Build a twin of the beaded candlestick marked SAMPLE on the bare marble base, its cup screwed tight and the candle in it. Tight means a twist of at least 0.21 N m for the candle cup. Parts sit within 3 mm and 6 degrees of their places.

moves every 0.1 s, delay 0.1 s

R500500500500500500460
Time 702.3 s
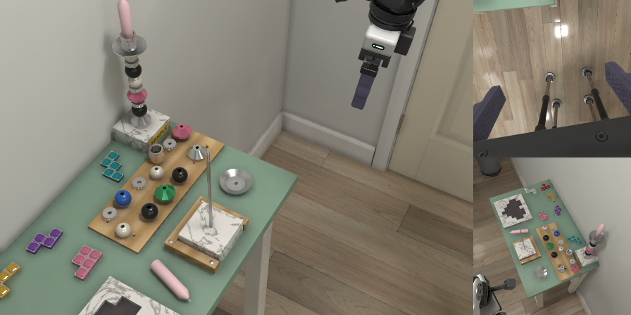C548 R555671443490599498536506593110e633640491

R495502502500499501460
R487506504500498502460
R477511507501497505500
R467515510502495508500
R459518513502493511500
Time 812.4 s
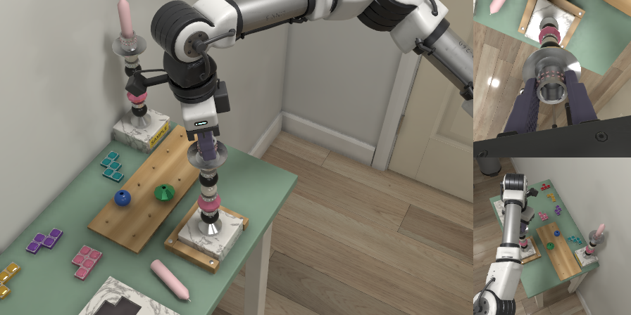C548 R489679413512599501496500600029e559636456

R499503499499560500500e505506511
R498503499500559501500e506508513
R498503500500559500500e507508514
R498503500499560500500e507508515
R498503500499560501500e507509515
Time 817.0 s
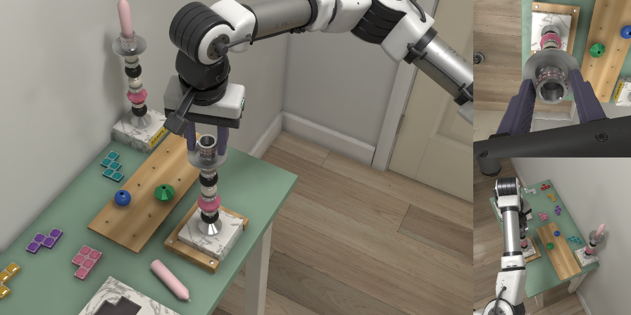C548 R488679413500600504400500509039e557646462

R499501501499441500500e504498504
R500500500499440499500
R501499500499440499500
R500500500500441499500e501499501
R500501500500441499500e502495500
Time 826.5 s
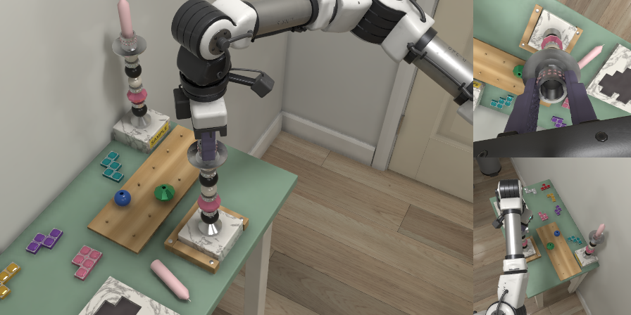C548 R488679413499600500514500401028e558648464

R500500500499550500500
R500500500499557500500
R500500500499560500500
R500500500499560500500
R500500500499560500500e508484498
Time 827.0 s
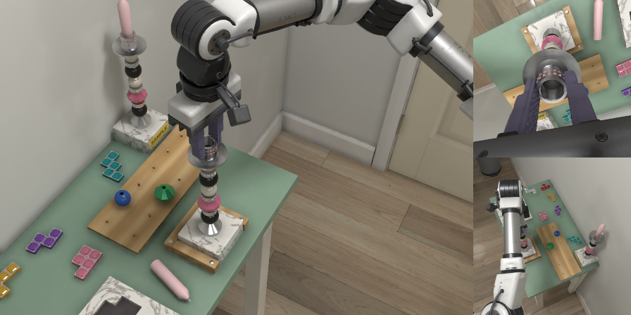C548 R488679413500600501427500432028e560643463

R500500499499560500500
R500501499499560501500e502498501
R499501499499560501500
R499501499499560501500e499504502
R499501499499560501500
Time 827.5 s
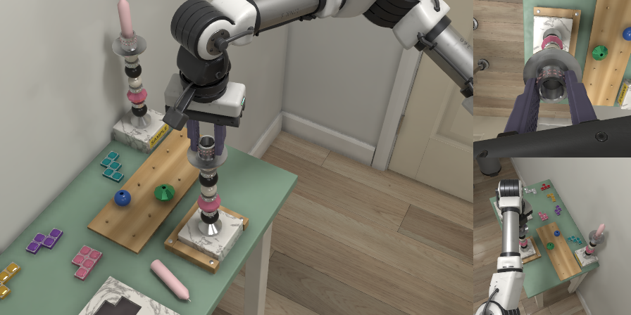C548 R488679414500600500406500533028e562638462

R499501499499560501500e499504502
R499501500500560501500e499503501
R498501500500560501500e500501501
R498500500500560501500e500501501
R499501500500560501500
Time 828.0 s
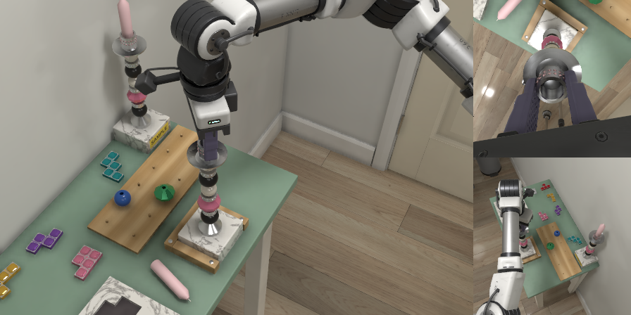C548 R489679413501600500485500599028e562639462

R499500500500560501500e501500500
R499500500500561501500e501500500
R498500500500561501500e500502501
R499500501500560501500e499501501
R499500501500560501500e501499501
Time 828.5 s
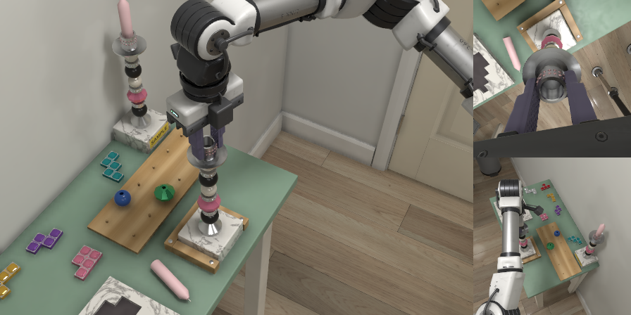C548 R488679413500600500581500558028e562639462

R499500501500560501500e500501501
R499500501500555501500
R499500501500546501500
R499500501500531501500
R499500501500515500500
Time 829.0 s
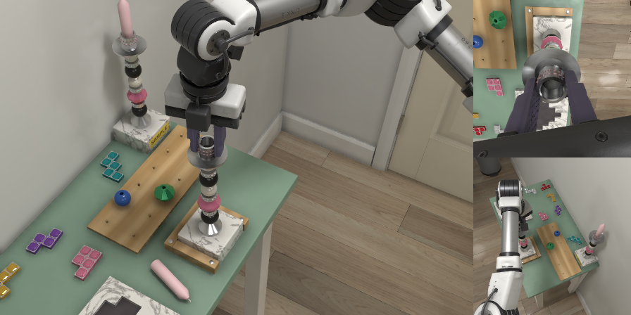C548 R488679413500600500595500468028e562637462

hold
R500500501
hold
R500500501500500501510
hold
hold
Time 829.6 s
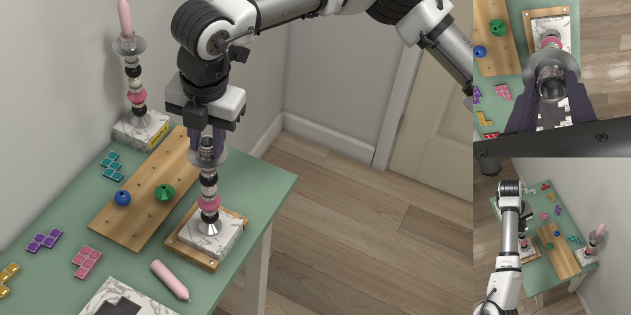C548 R488679413500600499592500461028e563636462

hold
hold
hold
R500500500501491500500
R500500500501478500500
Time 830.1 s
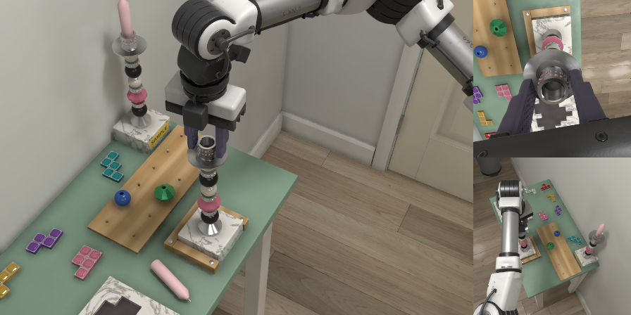C548 R488679413499600499592500461038e563636462

R500500499500463500500
R500500499500450500500e494515504
R500500500500442500500
R500501500500440500500
R500500500501440500500
